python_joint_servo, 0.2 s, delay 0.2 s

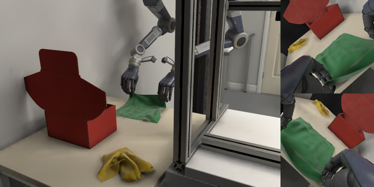R joints 3 -43 7 106 39 -26 -47, 268 -203 48, 12 2 -99, 98 18 12, 0, tips 16 42 123, 21 56 125, 4 56 124, -13 53 122, -28 55 110. L joints -3 -29 -38 95 -51 -36 55, 268 -21 45, 10 -11 -99, -98 17 -12, 0, tips 15 -43 122, 20 -56 125, 4 -57 124, -13 -54 122, -28 -56 109. Torso joints 742. Base. Camera 1452 559 549, -81 -49 -34, -51 86 -3
right.servo_j([0.047, -0.747, 0.115, 1.851, 0.686, -0.445, -0.815])
right.gripper.move(0.000)
right.move_thumb(0.016, 0.042, 0.123)
right.move_index(0.021, 0.056, 0.125)
right.move_middle(0.004, 0.056, 0.124)
right.move_ring(-0.013, 0.053, 0.122)
right.move_little(-0.028, 0.055, 0.110)
left.servo_j([-0.045, -0.507, -0.670, 1.660, -0.890, -0.637, 0.959])
left.gripper.move(0.000)
left.move_thumb(0.015, -0.043, 0.122)
left.move_index(0.020, -0.056, 0.125)
left.move_middle(0.004, -0.057, 0.124)
left.move_ring(-0.013, -0.054, 0.122)
left.move_little(-0.028, -0.056, 0.109)
torso.move(0.742)
base.move(0.000, 0.000, 0.000)

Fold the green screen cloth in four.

right.servo_j([0.022, -0.753, 0.159, 1.853, 0.715, -0.465, -0.821])
right.move_thumb(0.016, 0.045, 0.122)
right.move_index(0.021, 0.054, 0.124)
right.move_middle(0.004, 0.055, 0.124)
right.move_little(-0.028, 0.056, 0.110)
left.servo_j([-0.023, -0.490, -0.727, 1.646, -0.898, -0.676, 0.980])
left.move_thumb(0.016, -0.044, 0.121)
left.move_index(0.020, -0.055, 0.124)
left.move_middle(0.004, -0.058, 0.124)
left.move_ring(-0.013, -0.055, 0.122)
left.move_little(-0.028, -0.056, 0.110)
